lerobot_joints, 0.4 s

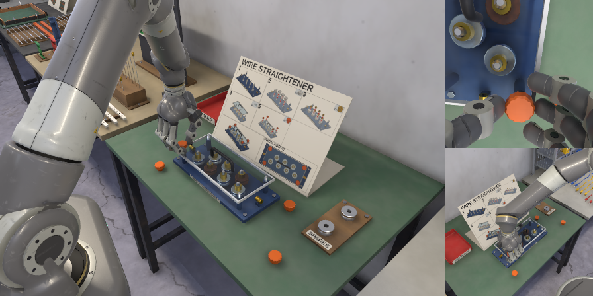R joints -29 42 25 96 -38 54 -143, 457 423 94, 0 0 -100, -98 -22 0, 29, tips 0 -26 176, 30 17 176, 0 26 178, -30 16 176. Torso joints 768. Base. Camera 161 -420 725, 37 71 -60, 88 -48 -4
{"j1.pos": -28.6, "j2.pos": 42.4, "j3.pos": 24.8, "j4.pos": 96.2, "j5.pos": -37.6, "j6.pos": 54.2, "j7.pos": -143.0, "grip.pos": 19, "thumb_x.pos": 0.0, "thumb_y.pos": -26.1, "thumb_z.pos": 175.9, "index_x.pos": 30.3, "index_y.pos": 17.4, "index_z.pos": 176.3, "middle_x.pos": 0.0, "middle_y.pos": 26.3, "middle_z.pos": 178.4, "ring_x.pos": -30.3, "ring_y.pos": 16.5, "ring_z.pos": 176.1, "t1.pos": 767.6, "forward.pos": 0.0, "left.pos": 0.0, "turn_left.pos": 0.0}

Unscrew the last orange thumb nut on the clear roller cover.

{"j1.pos": -36.6, "j2.pos": 40.6, "j3.pos": 13.8, "j4.pos": 96.3, "j5.pos": -26.7, "j6.pos": 52.2, "j7.pos": -100.6, "grip.pos": 28, "thumb_x.pos": 0.0, "thumb_y.pos": -34.3, "thumb_z.pos": 175.6, "index_x.pos": 30.3, "index_y.pos": 28.5, "index_z.pos": 177.3, "middle_x.pos": 0.0, "middle_y.pos": 31.4, "middle_z.pos": 178.4, "ring_x.pos": -30.3, "ring_y.pos": 28.6, "ring_z.pos": 177.1, "t1.pos": 767.6, "forward.pos": 0.0, "left.pos": 0.1, "turn_left.pos": 0.0}
